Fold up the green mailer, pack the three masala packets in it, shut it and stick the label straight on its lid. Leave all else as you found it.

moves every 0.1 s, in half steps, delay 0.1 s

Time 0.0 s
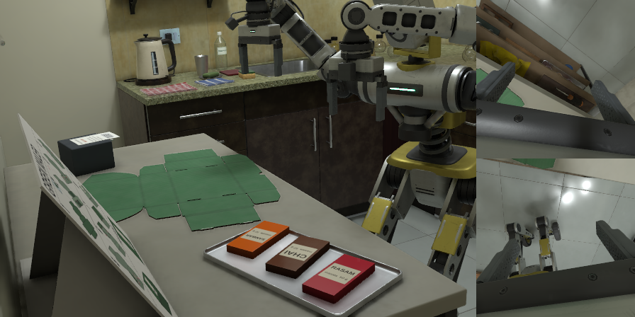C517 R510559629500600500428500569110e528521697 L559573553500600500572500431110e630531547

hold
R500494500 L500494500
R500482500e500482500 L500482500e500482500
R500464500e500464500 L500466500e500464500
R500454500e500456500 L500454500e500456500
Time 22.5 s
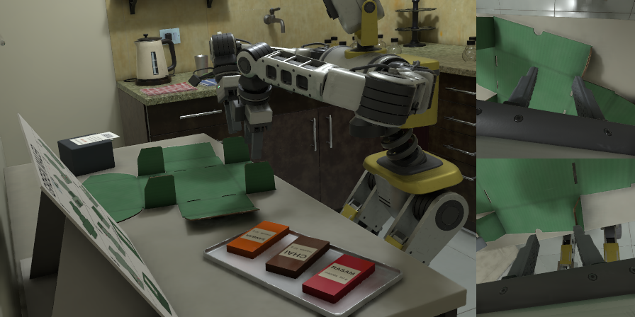C517 R491587590508594467478534592050e486549679 L501587549492594533522534409050e558549483

hold
R485506483504500501500 L511496489505494495460
R470510467511500503500 L525490477513486488460
R466510459513500503500 L532490471525472477461
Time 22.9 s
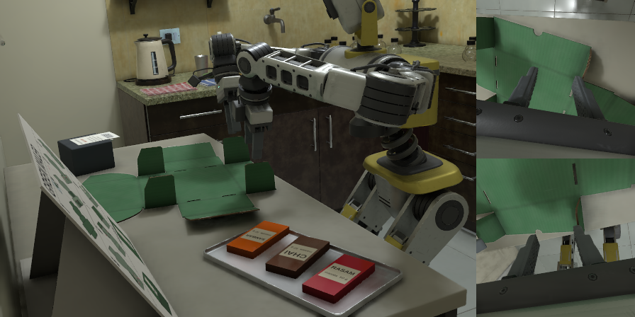C517 R489588588508595470478531592050e485549673 L503587547494593535526535410024e562550482

R468510459511500503500 L533490477534460466500
R466510459512500505500 L536496486539454461500
R467510461514500505540 L538502494539454461500
R469512461513500503540 L538510502539454461500
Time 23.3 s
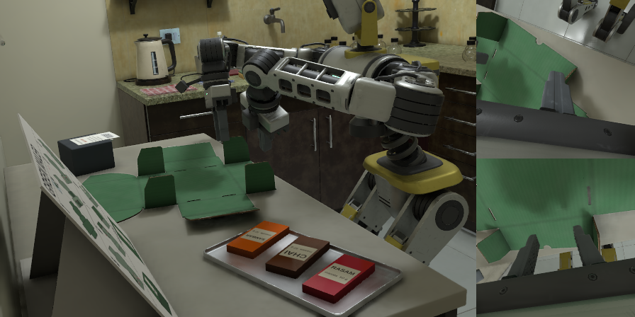C517 R482590580505597478477523595050e483547663 L509585543501584554556544430000e570554479

R467516463511500503540 L534516512539454461500
R468522465511500503524 L527522518539454461500
R471530470511500503500 L520528520540454463500
R475538478512500505500 L507534519542454462500
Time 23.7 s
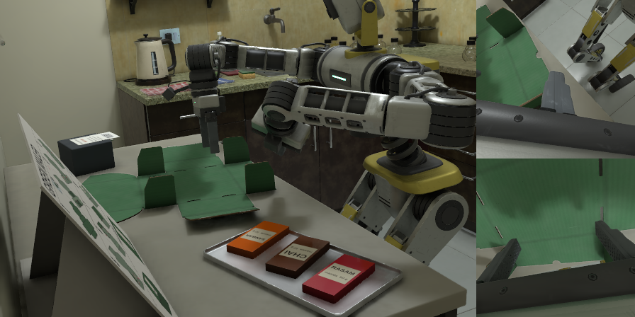C517 R474594571503599489477512597110e484548646 L517589546499560580590535475000e587560476

R479544485514500505500 L498536517541454460500
R480548489513500503500 L493536519539454461500
R483548492511500503500 L490534517536456464500
R491538496 L492524508521474478500
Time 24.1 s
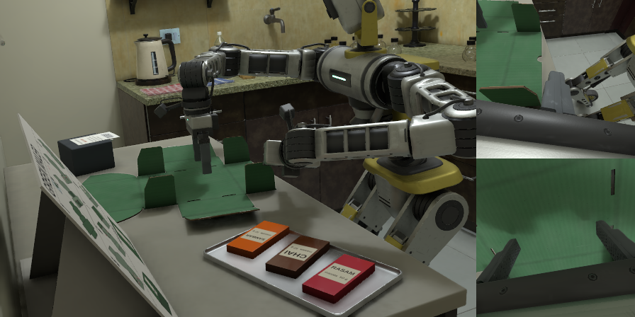C517 R470604567501600499477501597110e485551638 L517597550482536592598507516000e594563476

R498528499 L492510500507492494500
R500524500 L489502499
R500522500 L487498497
R500522500 L469478492502500501500e475496498
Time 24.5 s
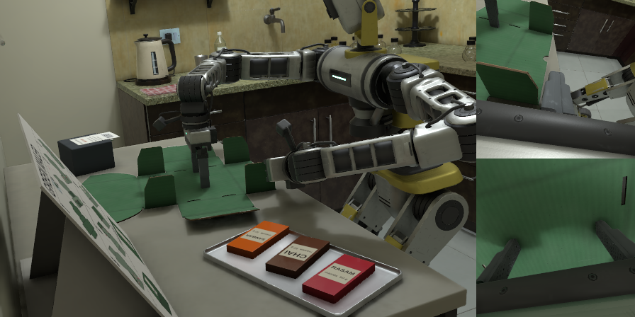C517 R469609567500600500476500597109e485553637 L515599551477531592597500524000e593564476

L446460485504500501500e458492499
L438460484506500500500e452498500
L433472483507498502500
L429486482507498502500
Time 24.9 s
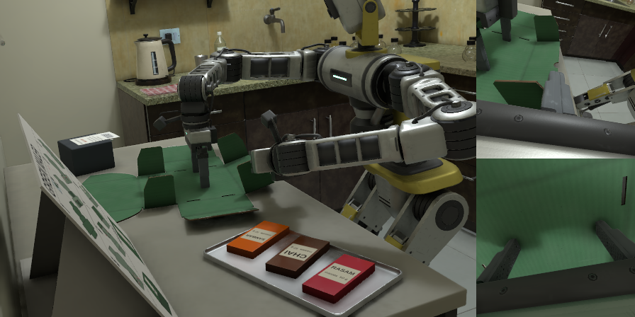C517 R469609567499600500477500597110e485553637 L505591548478527594597500523000e584563476

L426498480507498502500
L429516482506498500500
L436530484504498499500
L460534488502500499500
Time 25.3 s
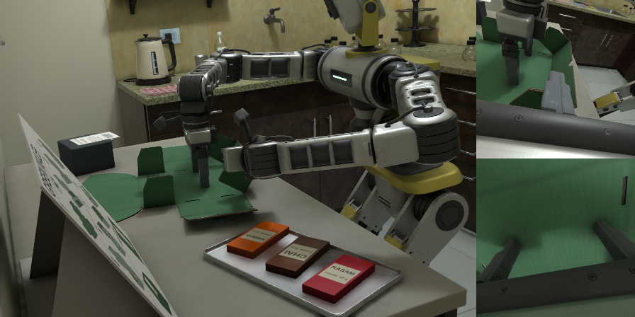C517 R469609567499600500477500597110e485553637 L490588544477521595597501524000e571566479

L482530494499500498500
L496528499
L496522499
L484498496
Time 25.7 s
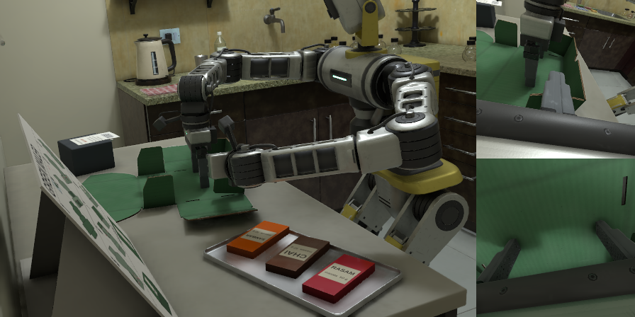C517 R469609567499600500477500597110e485553637 L485590543476520595597502524000e568567479

L469474494497502495540
L444470486496500499540
L429488484496500499540e434488524
Re499502498 L423502481498500499540
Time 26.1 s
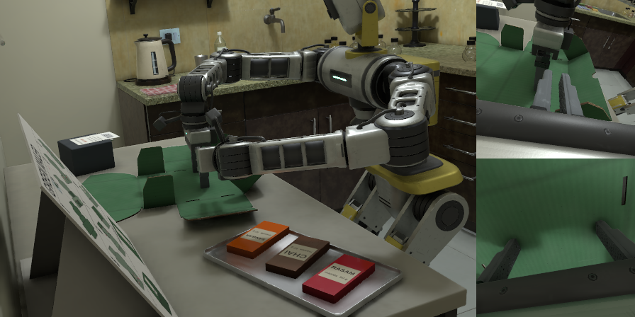C517 R469609567500600500477500597110e485553637 L477586541477523595597501524040e559565483

L420504480498500499540
L420508480498498499540
L425514481498498499530
L444536486
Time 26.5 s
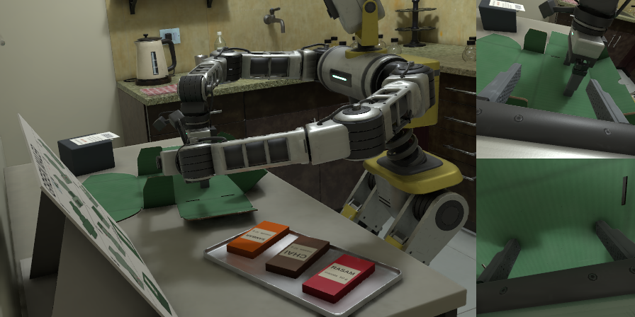C517 R469609567500600500477500597110e485552637 L460587537477525594597500524110e541566493

L464554491498500501500
L482540494
L493514498
hold
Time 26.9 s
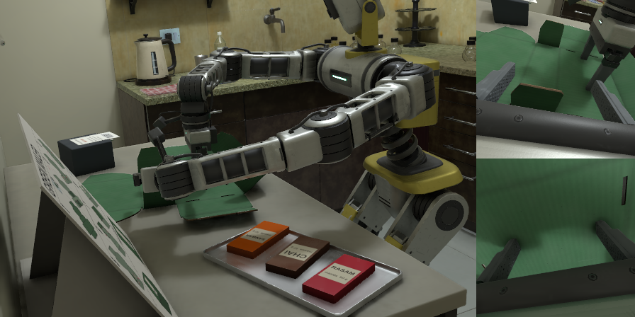C517 R469609567500600500477500597110e485552637 L453594536478526594597500523110e535569500

hold
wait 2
L495504497
hold
hold
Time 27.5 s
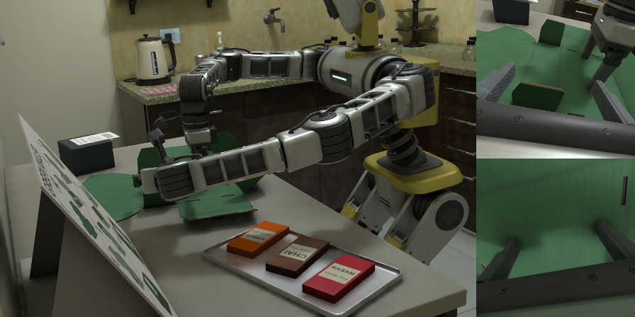C517 R469609567500600500477500597110e485552637 L453594535477526594597500523110e535569500

hold
L509502502
L522498506499502498500
L536482509504502491500
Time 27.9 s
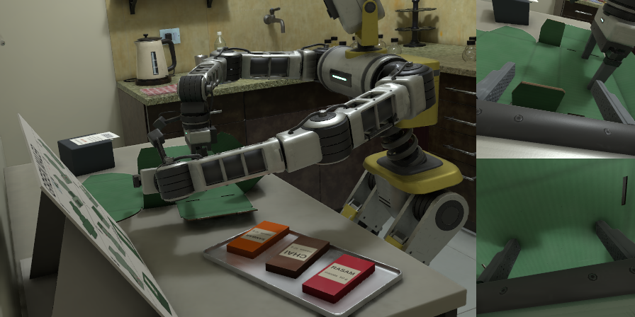C517 R469609567500600500477500597110e485552637 L455594536477526594597500523110e538569497

L540466510508500483500
L549468512509500481500
L553476513509502479500
L556484514509502479500
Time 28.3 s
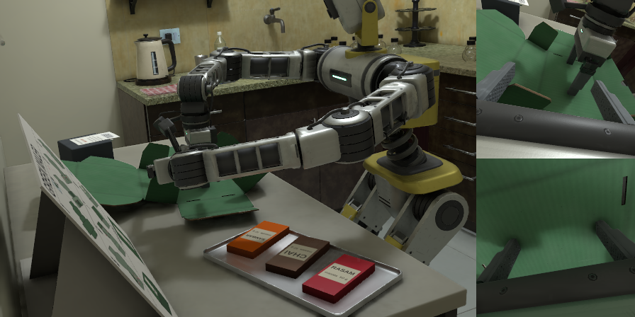C517 R469609567500600500477500597110e485552637 L462588538479524595597491524110e545567491

L557494514511500478500
L557504512510500477500e545492474
L555514512508500477500e544496478
L553528513508500483500e547510481
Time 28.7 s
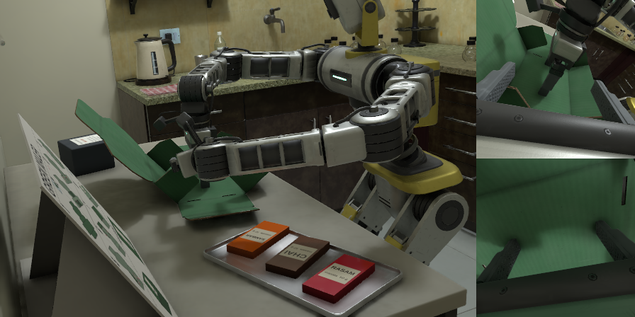C517 R469609567500600500477500597110e485553637 L474584540482520596594476523110e556565484

L551540511506500492500e543514484
L531538506501500504500
L511530501497502511500
L499526498495502514500
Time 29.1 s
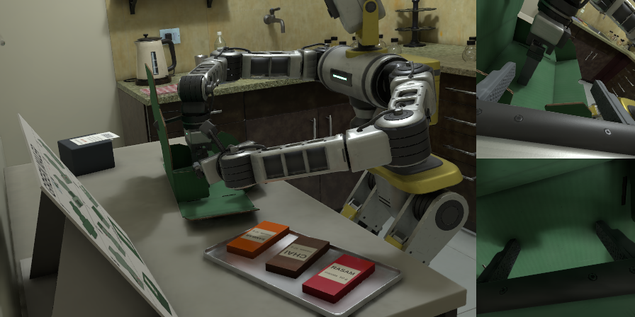C517 R469609567499600500477500597110e485552637 L485589543481517597595476523109e565567480

L498524499496500516500
L486514495495500514500
L473504493495500512500
L464504491495500512500
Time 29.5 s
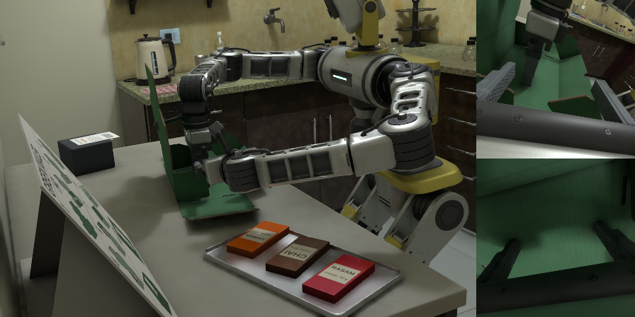C517 R469609567499600500477500597110e485552637 L484589543480517596597490522110e565568481

L460506490495500512500
L462508489496498509500
L466510490497498505500
L478514495
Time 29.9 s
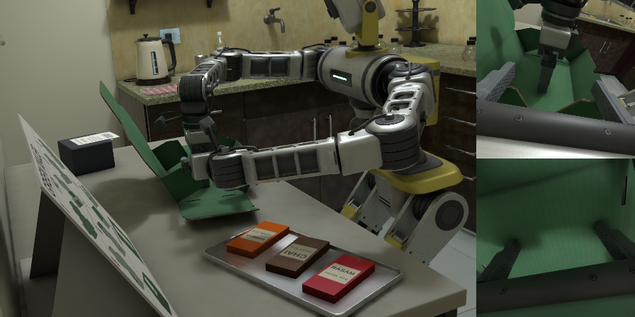C517 R469609567500600500477500597110e485552637 L477588541478517596597500523110e559568483

L489518499499500498483
L496524499499500496500
L498528499498500494460
L496532501
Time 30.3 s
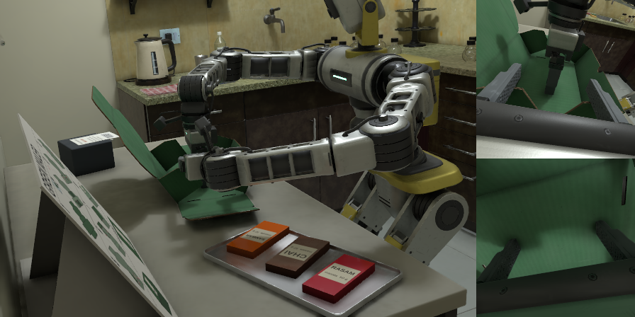C517 R469609567499600500477500597110e485552637 L475589541477517596597501523079e558569483

L496530501500500494476
L496540501500500492500
L496538499500500492469
L496540499
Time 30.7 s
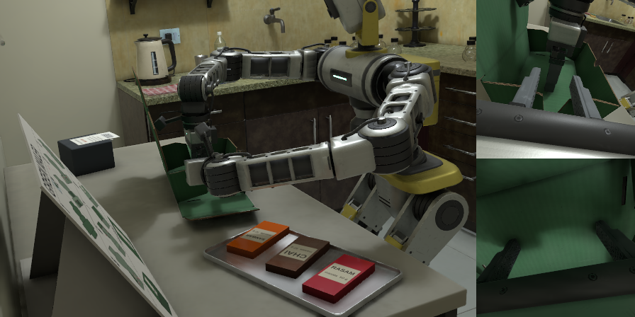C517 R469609567499600500477500597110e485552637 L475592541478517596597499523029e558571484

hold
hold
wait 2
R499484504 L498518499498500499500
R498444509502500499460 L496518499498500501500
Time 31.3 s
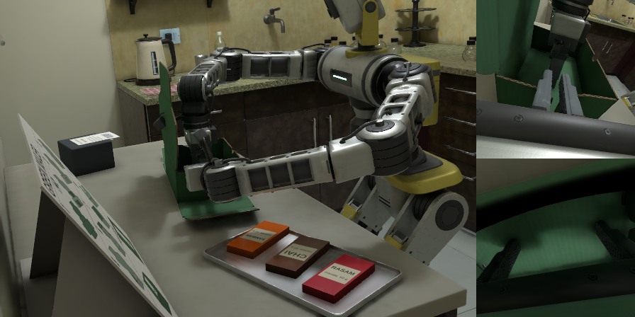C517 R469609567499600500477500597110e485552637 L475593541478517596597498523012e557571484

R498412507498500501460 L498518499498500501500
R497410511497500503460 L498518499496500501500
R491422529491502506460 L498518499496500501500
R486438549486504510460 L496518499497500503500
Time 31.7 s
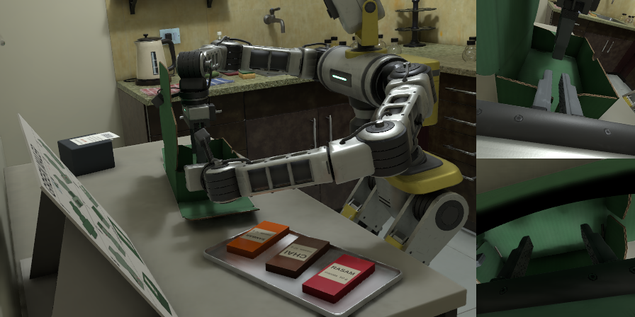C517 R469594569499600499477501597065e486544640 L475593541478517596597500522011e558571484

R479466568483504513465
R474490581483502515500 L496518499498498501500
R474502588485502512500 L496518499499498502500
R473504586485502512500 L497518497497500503500
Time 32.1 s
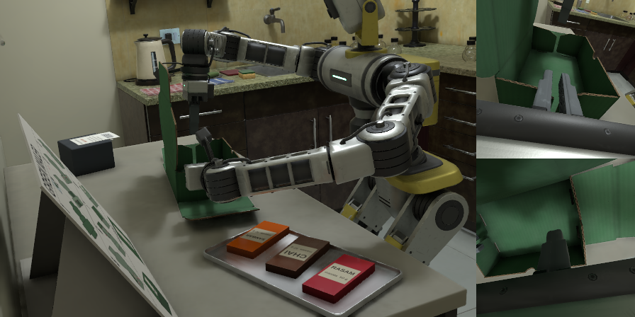C517 R465584583488598487478510597000e484541661 L475593541477517596597503523011e558571484

R473508586485504512500 L497518497496500501500
R473512586485504512500 L497518497496500501500
R472522582483502513500 L495518497497498503500
R472532580483502513500 Le500500500
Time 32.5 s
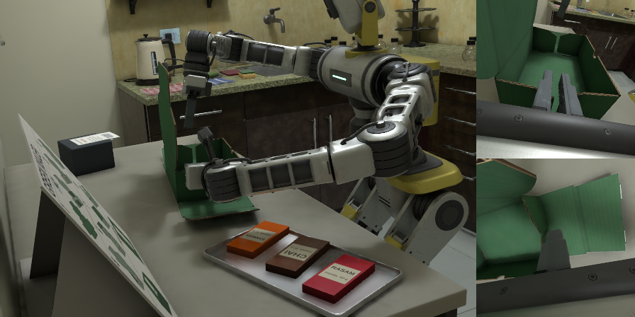C517 R459586605477594474479522595000e491548691 L475594541477517596597507522011e558572484

R471540578485504512500 L497520497498500501500
R471542576485504512500 L497520497497500503500
R473542576485504514500e564526576
R475544571485504514500 L495520497496498501500
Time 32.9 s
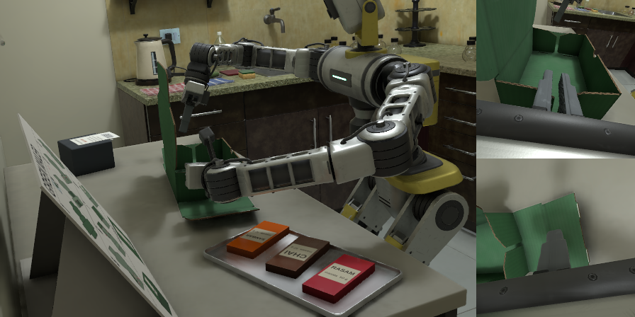C517 R453595623467587463478531592000e504556710 L475594541477517596597510522011e558571484

R485558543 L495520497498498501500
R493566512496500501500
R500542484486500495500 L497520497
R505510472475500492500
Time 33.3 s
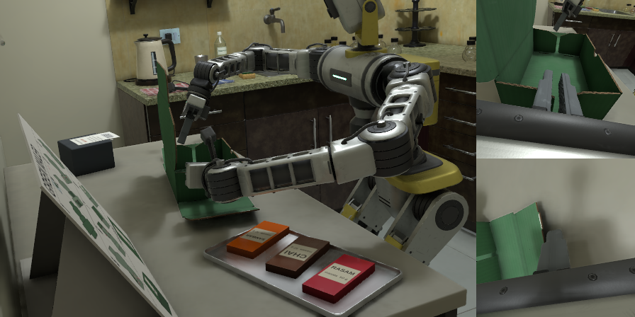C517 R450605630462582458478536591000e509559714 L474594541476517596597512522011e558571484

R506488467471500493500
R505476465469500494500
R509476456469500492500
R510480452469500492510
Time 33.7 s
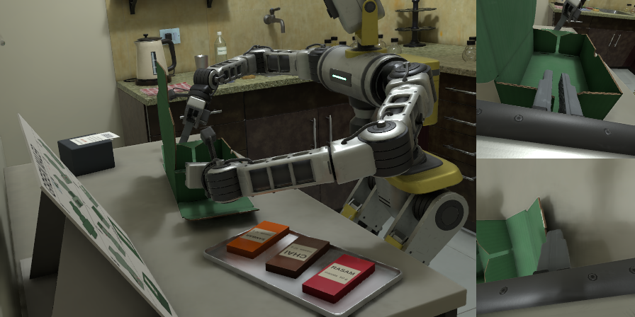C517 R452603623466572439481558579000e511561716 L474594541476517596597512523011e558571484

R511476447473500493500
R511474449480500495540
R510478454484498496540
R509486464487498497529
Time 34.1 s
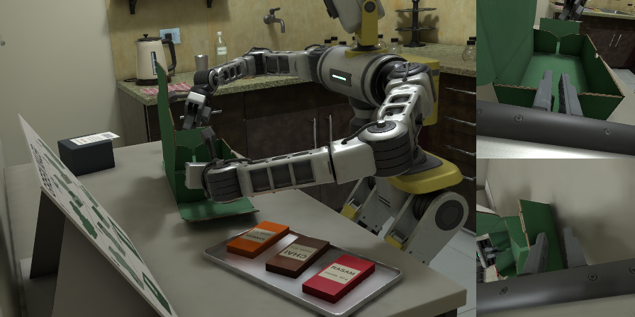C517 R454598614469562428484571569039e509562714 L474594541475517595597512523011e558571484

R511488456487500497500e484494488
R514486443487500497489e475496478
R515482432
R514484434
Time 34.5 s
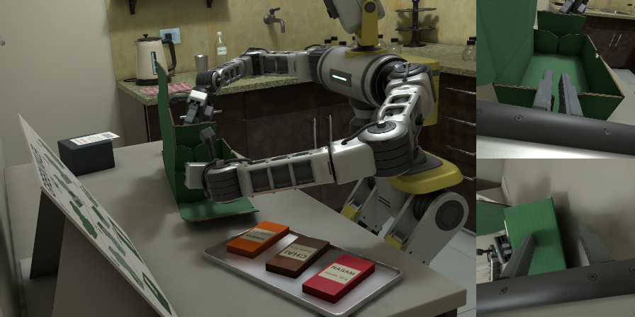C517 R456594604470555422485578561057e505562711 L474594541475517595597512523011e558572484

R510490458
R502498485
hold
hold
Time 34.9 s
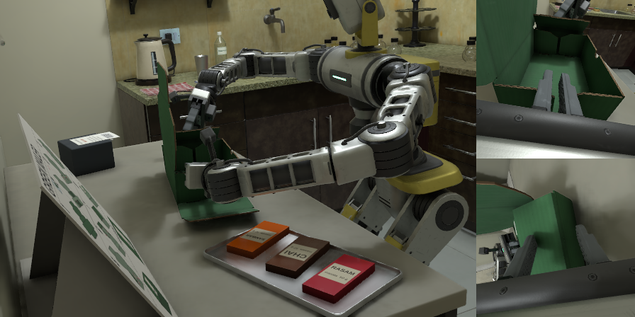C517 R459592595471554421485579560057e500562706 L474594541475517595597512523011e558572484

R500504492 L502518493
R502504483502500499497 L503518487
R504500470511500501500
R506496461519500503500 L500520494
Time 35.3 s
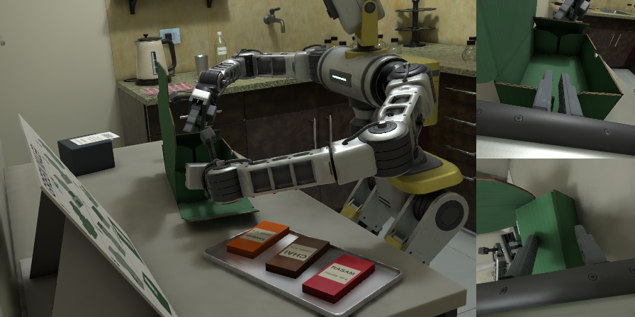C517 R459592592470557423485577562054e498561702 L474594540475517595597512523011e559572484

R508496459526500505500
R507498463531500506496
R503504474533500508500
R500510485536500509496
